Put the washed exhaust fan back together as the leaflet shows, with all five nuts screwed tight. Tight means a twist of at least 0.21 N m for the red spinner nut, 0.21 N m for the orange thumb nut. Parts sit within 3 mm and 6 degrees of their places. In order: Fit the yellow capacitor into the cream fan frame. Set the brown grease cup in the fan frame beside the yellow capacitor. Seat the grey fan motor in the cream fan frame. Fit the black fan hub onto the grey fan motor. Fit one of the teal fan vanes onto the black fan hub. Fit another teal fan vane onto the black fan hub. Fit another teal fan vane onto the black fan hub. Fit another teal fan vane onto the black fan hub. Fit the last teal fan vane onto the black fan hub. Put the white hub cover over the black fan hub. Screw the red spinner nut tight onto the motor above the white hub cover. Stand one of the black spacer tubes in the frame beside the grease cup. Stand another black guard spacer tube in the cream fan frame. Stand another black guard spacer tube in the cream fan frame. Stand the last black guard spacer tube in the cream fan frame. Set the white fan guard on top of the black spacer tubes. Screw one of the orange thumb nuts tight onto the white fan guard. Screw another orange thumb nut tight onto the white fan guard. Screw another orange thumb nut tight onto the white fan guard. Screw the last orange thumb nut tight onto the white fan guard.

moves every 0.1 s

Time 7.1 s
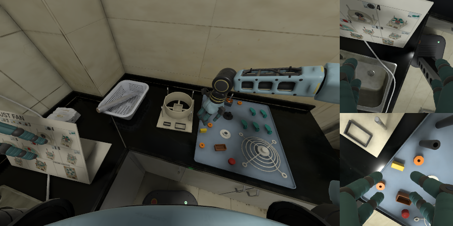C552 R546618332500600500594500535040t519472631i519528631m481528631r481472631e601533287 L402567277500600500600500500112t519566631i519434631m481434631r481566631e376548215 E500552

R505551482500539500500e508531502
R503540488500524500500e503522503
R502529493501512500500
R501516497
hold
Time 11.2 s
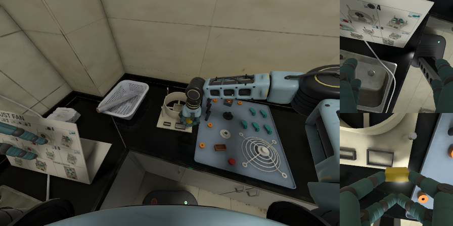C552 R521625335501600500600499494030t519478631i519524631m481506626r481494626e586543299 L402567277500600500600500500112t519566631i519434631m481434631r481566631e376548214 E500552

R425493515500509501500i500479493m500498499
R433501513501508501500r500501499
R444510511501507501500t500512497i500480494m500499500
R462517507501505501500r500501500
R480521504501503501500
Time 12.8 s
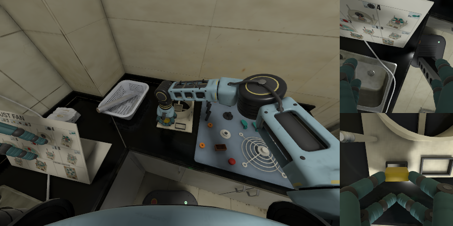C552 R495634341500600500598500482030t519478631i519524631m481507627r481493627e557552305 L402567277500600500600500500112t519566631i519434631m481434631r481566631e376548214 E500552

hold
Rt500510497i500483495m500501500r500499500
R501500499i500484495m500502500r500498500
Rt500509498
hold
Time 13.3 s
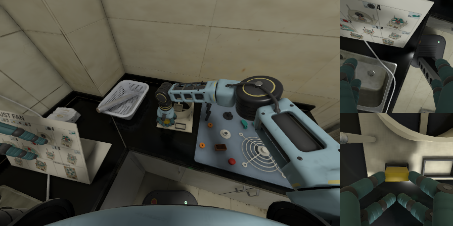C552 R494636341500600500598500482031t519477631i519524631m481509627r481491627e556553305 L402567277500600500600500500112t519566631i519434631m481434631r481566631e376548215 E500552

R501500499t500510498i500483495m500499500r500501500
R501501499500501500500t500511497i500482494r500502499
R501502499m500498499
R501502499i500483495m500499500r500501500
R501503499t500510497i500484495m500501500r500499500
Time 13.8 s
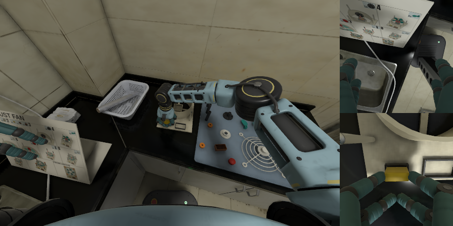C552 R495637341500600500598500481031t519477631i519524631m481508627r481492627e556554304 L402567277500600500600500500112t519566631i519434631m481434631r481566631e376548214 E500552

R501504499m500502501r500498501
R501504499t500509498i500485496
Rr500498501
hold
hold
R501503498i500486496m500501500
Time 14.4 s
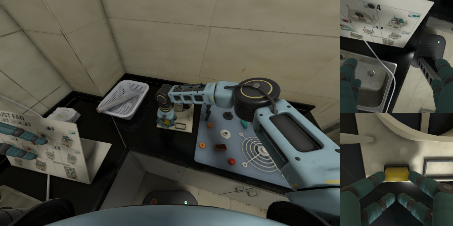C552 R495638341500600500598500481031t519477631i519524631m481510628r481490628e556555304 L402567277500600500600500500112t519566631i519434631m481434631r481566631e376548214 E500552

R501506498
R501506499
hold
hold
hold
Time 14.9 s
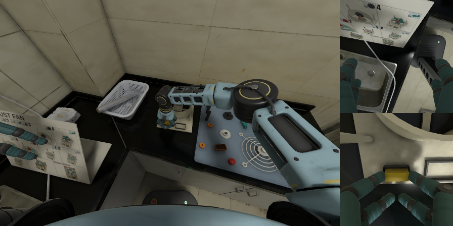C552 R495640341500600500598500481032t519477631i519525631m481510628r481490628e556556304 L402567277500600500600500500112t519566631i519434631m481434631r481566631e376548215 E500552

Rt500504499i500493498
Rt500501500i500501500
Rt500498500i500502500m500502500r500498500
Rt500496500i500504500m500505500r500495500
Rt500489500i500509500m500515502r500484502
Rt500483500i500517500m500525503r500475503
Rt500487500i500511500m500523503r500477503
Rt500494499r500484501
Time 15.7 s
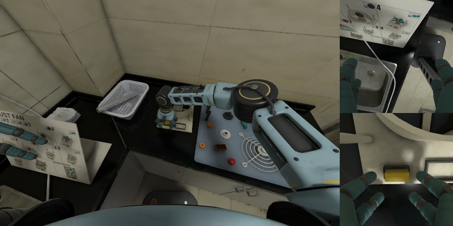C552 R495640341500600500598500481058t519463632i519537632m481528630r481472630e556556304 L402567277500600500600500500112t519566631i519434631m481434631r481566631e376548215 E500552

Rm500508500
Rm500504500r500496500
R501494499
R502486498
R509477494r500499500
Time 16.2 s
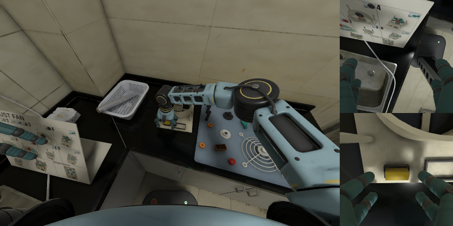C552 R495638341500600500598500481064t519460631i519540631m481539631r481461631e556555304 L402567277500600500600500500112t519566631i519434631m481434631r481566631e376548214 E500552

R521471489500498500500
R536471481500497500500e543474497
R550473474500495500500e555472492
R560478468499494500500e561474486
R565482465499494500500
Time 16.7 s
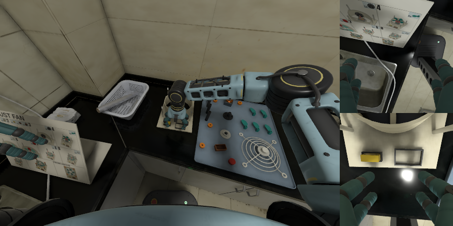C552 R508628334500600501599501485064t519460631i519540631m481539631r481460631e576544302 L402567277500600500600500500112t519566631i519434631m481434631r481566631e376548214 E500552

R567486464499494499500
R568490463499494499500
R568494463498493499500
R568498463498493499500e558498454
R567501463498493499500e556506447
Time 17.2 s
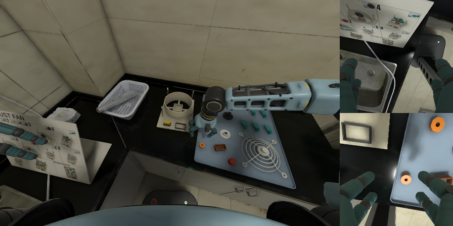C552 R539623318499600501600501496064t519460631i519540631m481539631r481460631e604540287 L402567277500600500600500500112t519566631i519434631m481434631r481566631e376548214 E500552

R566506464499494499500e554517439
R559512467499494499500e545525440
R550519472499495499500e533526447
R536522480e518521464
R521523489e508513483
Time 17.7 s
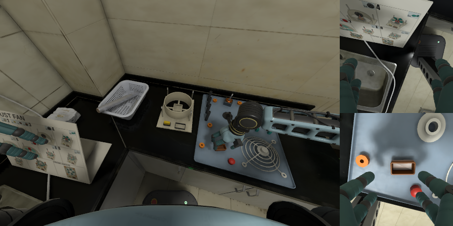C551 R563628305499600501600501504064t519460631i519540631m481540631r481460631e622549263 L402567277500600500600500500112t519566631i519434631m481434631r481566631e376548215 E500552

R509518495
R502511498
hold
hold
hold
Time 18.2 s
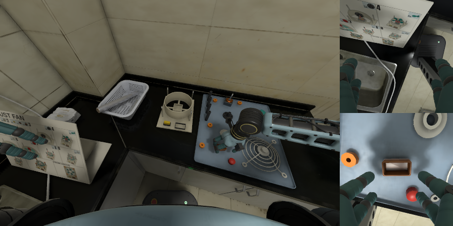C551 R565633304500600500600500504064t519460631i519540631m481540631r481460631e623550262 L402567277500600500600500500112t519566631i519434631m481434631r481566631e376548215 E500552

R501504499500501500500
R501510499500502500500
R501517499e499509503 Le500499500
R501521499
R501519499
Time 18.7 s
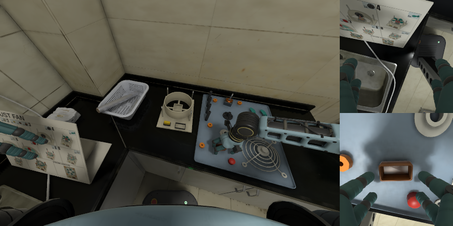C551 R565639304500600499600500503064t519460631i519540631m481540631r481460631e622553263 L402567277500600500600500500112t519566631i519434631m481434631r481566631e376548215 E500552

R501513499
R500506499
hold
hold
hold
Rt500511500i500489499m500489500r500511500
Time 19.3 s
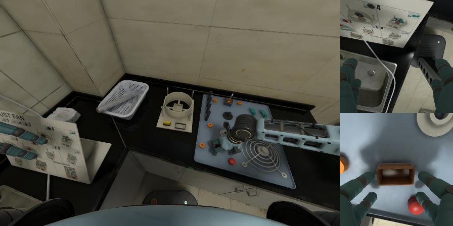C551 R565642304500600500600500503063t519460631i519540631m481539631r481460631e622554264 L402567277500600500600500500112t519566631i519434631m481434631r481566631e376548215 E500552

Rt500507500i500491499m500490499r500510499
Rt500504500i500497500m500496500r500504500
Rt500501500i500498500m500498500r500502500
Rt500512498i500482497m500484497r500516497
Rt500522494i500467490m500469490r500531490
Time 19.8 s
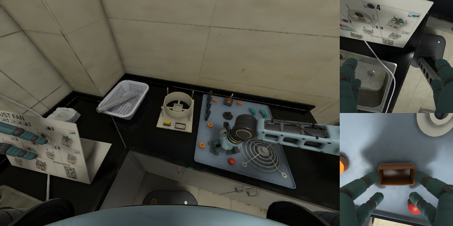C551 R565642304500600500600500503050t519468631i519534631m481524630r481476630e622554264 L402567277500600500600500500112t519566631i519434631m481434631r481566631e376548215 E500552

Rt500527492i500460485m500464485r500536485
Rt500523494i500464488m500480492r500520492
R500495499t500516496i500472492m500502501r500498501
R499487500t500511498i500480495m500509504r500491504
R492478504500501500500t500508499i500485497m500513505r500487505
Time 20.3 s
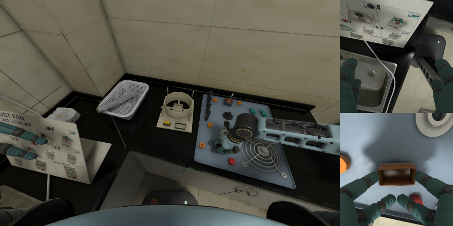C551 R565639304500600500600500503049t519468630i519534631m481510626r481489626e622554264 L402567277500600500600500500112t519566631i519434631m481434631r481566631e376548215 E500552

R481473511500503500500t500505500i500489498m500514505r500486505
R468472520500504500500t500504500i500492499m500513503r500487503
R456472529500505500500t500504500i500493499m500509502r500491502e474487545
R447475534500506500500t500507499i500489498m500501500r500499500e462487554
R442479537500507500500t500511498i500483497m500492498r500508498e456489554
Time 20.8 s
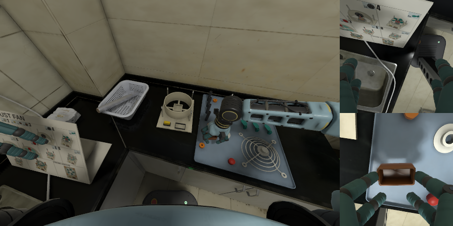C551 R548628315501600500600499495050t519467631i519534631m481523630r481476630e614549278 L402568277500600500600500500112t519566631i519434631m481434631r481566631e376548215 E500552

R440484538500507501500t500516496i500476494m500485495r500515495e451494550
R440488538501507501500t500515497m500488496r500512496e448497544
R441493537501506501500t500516497i500475494m500492498r500508498e445501539
R443498535501506501500t500513498i500480496m500501501r500499501e444504533
R451504531501506501500t500510499i500484497m500507503r500493503
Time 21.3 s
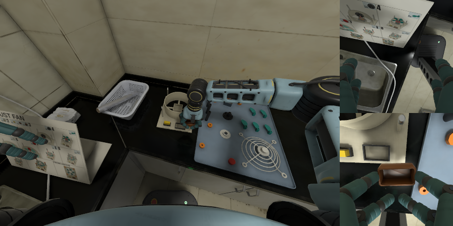C552 R523624332501600499599499485049t519468631i519534631m481511627r481488627e590548297 L402567277500600500600500500112t519566631i519434631m481434631r481566631e376547214 E500552

R462513524t500508499i500487498m500510503r500490503
R476517516502503501500t500507500i500490499m500510503r500490503
R489521508t500506500i500491499m500508502r500492502
R497517503t500507500i500489499m500503501r500497501
R501511500t500509499i500486498m500498500r500502500
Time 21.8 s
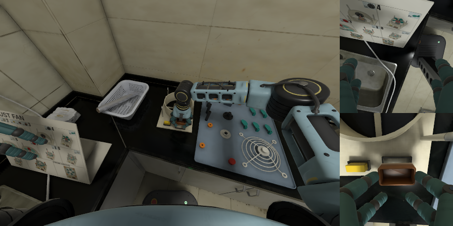C552 R514631337500600500598500482050t519468632i519534631m481522630r481477630e578553302 L402567277500600500600500500112t519566631i519434631m481434631r481566631e376548214 E500552

Rt500510498i500484497m500495499r500505499
Ri500485497m500496499r500504499
Rt500508499i500486498m500499500r500501500
Rt500507499i500488498m500503500r500497500
Rt500505499i500490499m500505501r500495501
Ri500492499m500505501r500495501
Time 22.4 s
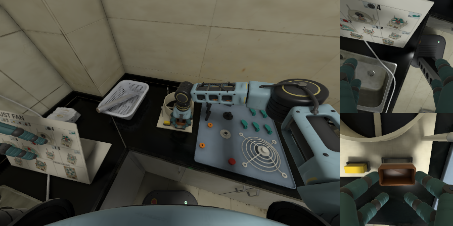C552 R514632337500600500598500482050t519468631i519534631m481521630r481479630e578553302 L402567277500600500600500500112t519566631i519434631m481434631r481566631e376548214 E500552

R502499499t500506499i500490499m500502501r500498501
Rt500509498i500485497m500497499r500503499
Rt500512498i500481497m500492498r500508498
R501500499i500481496
Rt500510498i500483497m500496499r500504499
